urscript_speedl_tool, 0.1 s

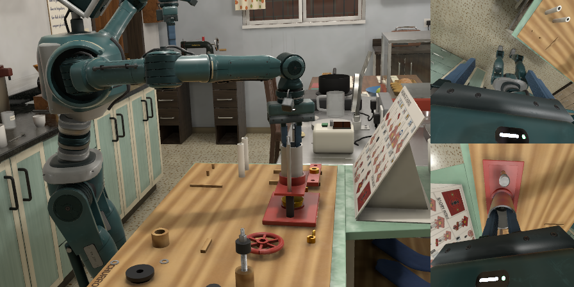R 170 382 1273, 1 100 2, -100 1 -3, 19. L -156 148 1819, 0 100 0, 13 0 -99, 110. Base. Camera 1442, -2 27 96, 100 6 0

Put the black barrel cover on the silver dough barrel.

speedl(in_tool([-0.001, -0.001, -0.149, 0.00, 0.00, 0.00]), a=5) # right
rq_move(210) # right
speedl(in_tool([0.000, 0.000, 0.000, 0.00, 0.00, 0.00]), a=5) # left
rq_move(0) # left
set_base([0.000, 0.000, 0.00])
